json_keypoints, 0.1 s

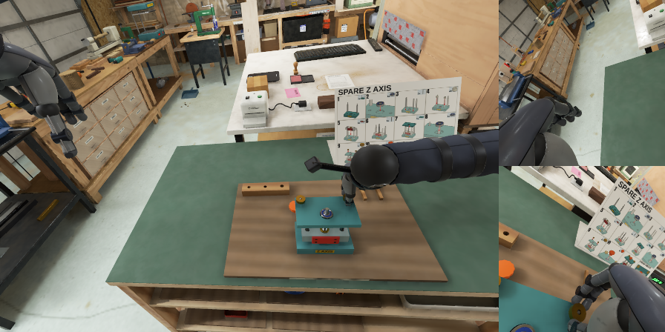R 464 -254 169, 0 0 -100, 72 -70 0, 17, tips 15 30 124, 24 62 126, 6 63 125, -10 42 56, -22 42 51. L 584 221 497, 0 0 -100, -100 0 0, 96, tips 15 12 123, 21 -106 124, 4 -106 125, -13 -107 122, -28 -104 102. Base. Camera 188 97 646, 72 -26 -64, -44 -89 -13
{"right": {"points": [464.4, -254.3, 289.0, 450.7, -241.3, 169.0, 477.6, -267.4, 168.9], "thumb": [15.3, 29.8, 124.1], "index": [24.3, 61.8, 125.5], "middle": [6.3, 62.6, 125.1], "ring": [-10.4, 42.4, 56.2], "little": [-22.0, 41.6, 51.1]}, "left": {"points": [584.2, 221.3, 616.8, 526.2, 221.3, 496.8, 642.2, 221.3, 496.7], "thumb": [15.1, 12.0, 123.1], "index": [21.1, -105.7, 124.2], "middle": [4.0, -106.2, 125.3], "ring": [-12.5, -106.9, 121.5], "little": [-28.1, -104.4, 102.2]}, "base": [0.0, 0.0, 0.000]}

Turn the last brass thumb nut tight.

{"right": {"points": [463.5, -254.2, 289.8, 447.8, -242.8, 169.8, 479.0, -265.9, 169.8], "thumb": [15.3, 28.2, 124.1], "index": [24.4, 63.3, 125.5], "middle": [6.3, 64.1, 125.0], "ring": [-10.7, 42.3, 55.9], "little": [-21.5, 41.2, 51.3]}, "left": {"points": [583.7, 221.5, 617.0, 525.6, 221.4, 497.0, 641.6, 221.4, 497.0]}}
